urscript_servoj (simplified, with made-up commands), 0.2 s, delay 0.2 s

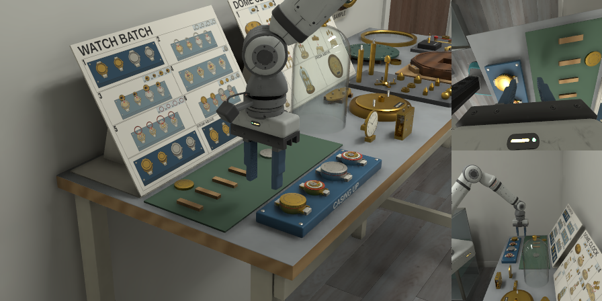R joints -49 38 98 0 44 127, 421 425 67, -1 -1 -100, 98 22 -1, 44. Torso joints 530. Camera -326 1073 565, 73 -55 -41, -61 -80 -1
servoj([-0.8639, 0.6662, 1.7119, 0.0079, 0.7757, 2.2114])
rq_move(154)
set_torso([0.530])

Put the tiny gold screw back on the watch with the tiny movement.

servoj([-0.7885, 0.8788, 1.3109, 0.0062, 0.9612, 1.2278])
